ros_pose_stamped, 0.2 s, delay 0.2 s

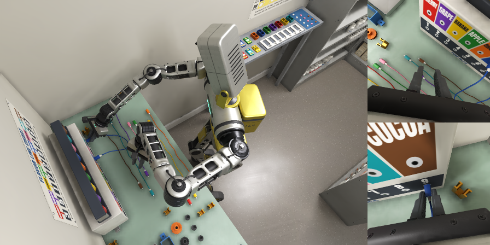R 703 -54 62, 58 28 -77, 44 -90 1, 14. L 454 168 198, 28 36 -89, 78 -63 0, 25. Base. Camera 349 559 1277, -11 -47 -88, -99 14 5
right_pose: {position: {x: 0.7032, y: -0.0541, z: 0.0623}, orientation: {x: -0.915, y: -0.213, z: -0.334, w: 0.074}}
right_gripper: {position: 0.0138}
left_pose: {position: {x: 0.4541, y: 0.1676, z: 0.1982}, orientation: {x: -0.877, y: -0.420, z: -0.209, w: 0.103}}
left_gripper: {position: 0.0249}
base: {forward: 0.0000, left: 0.0000, turn_left: 0.000}

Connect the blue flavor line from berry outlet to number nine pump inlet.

right_pose: {position: {x: 0.7020, y: -0.0541, z: 0.0624}, orientation: {x: -0.915, y: -0.213, z: -0.334, w: 0.075}}
right_gripper: {position: 0.0247}
left_pose: {position: {x: 0.4538, y: 0.1675, z: 0.1983}, orientation: {x: -0.877, y: -0.420, z: -0.209, w: 0.103}}
base: {forward: -0.0001, left: -0.0001, turn_left: 0.000}
